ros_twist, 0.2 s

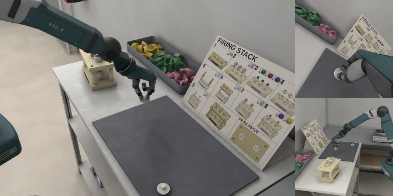R 525 -308 107, 1 -1 -100, 82 -57 1, 1, tips 15 35 124, 16 58 125, 7 44 64. Base. Camera -92 -845 688, 62 52 -59, 65 -76 0

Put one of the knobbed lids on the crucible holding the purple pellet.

twist: {linear: {x: 0.058, y: 0.225, z: 0.057}, angular: {x: 0.00, y: 0.03, z: 0.41}}
gripper: {position: 0.000}
thumb: {thumb_x: 0.000, thumb_y: 0.000, thumb_z: 0.000}
index: {index_x: 0.000, index_y: 0.000, index_z: 0.000}
middle: {middle_x: 0.000, middle_y: 0.005, middle_z: -0.006}
cmd_vel: {linear: {x: 0.000, y: 0.000}, angular: {z: 0.00}}
